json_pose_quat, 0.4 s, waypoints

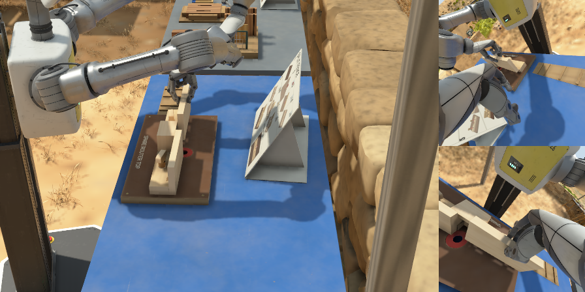R 469 10 933, 0 -1 -100, -97 25 0, 15, tips 16 34 134, 25 65 135, 6 65 135, -11 47 60. L 663 241 973, 0 0 -100, 70 71 0, 19, tips 16 -25 122, 17 -76 124, 7 -47 80, -11 -44 71. Camera 227 -1806 1923, 16 82 -54, 98 -20 -1
{"right": {"position": [0.469, 0.010, 0.933], "rotation": [0.004, 0.614, -0.789, 0.003], "gripper": 0.015, "thumb": [0.016, 0.034, 0.134], "index": [0.025, 0.065, 0.135], "middle": [0.006, 0.065, 0.135], "ring": [-0.011, 0.047, 0.060]}, "left": {"position": [0.663, 0.241, 0.973], "rotation": [0.001, -0.381, -0.924, 0.002], "gripper": 0.019, "thumb": [0.016, -0.025, 0.122], "index": [0.017, -0.076, 0.124], "middle": [0.007, -0.047, 0.080], "ring": [-0.011, -0.044, 0.071]}}

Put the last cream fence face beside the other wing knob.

{"right": {"position": [0.468, 0.010, 0.928], "rotation": [0.005, 0.615, -0.789, 0.003], "gripper": 0.000, "thumb": [0.015, 0.054, 0.127], "index": [0.024, 0.056, 0.132], "middle": [0.006, 0.054, 0.130]}, "left": {"thumb": [0.016, -0.026, 0.122], "middle": [0.007, -0.047, 0.079]}}
